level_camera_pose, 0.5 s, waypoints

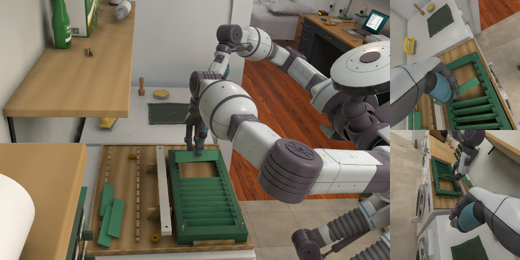R 137 635 1489, 0 100 0, -47 0 -88, 0, tips 22 51 153, 33 64 154, 9 63 154. L 59 700 1134, 6 91 -42, 34 -41 -84, 0, tips 22 -48 153, 30 -69 154, 5 -69 154. Base. Camera 825, 3 48 88, 100 -7 0
R534659622500600500453500412000t500500500i500500500m500500500 L515675534506591458534459416000t500500500i500500500m500500500 B500500500

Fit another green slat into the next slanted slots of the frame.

Rt500501499i500499500m500499500 L518683535503587451511451414000t503479491i499515493m501508496
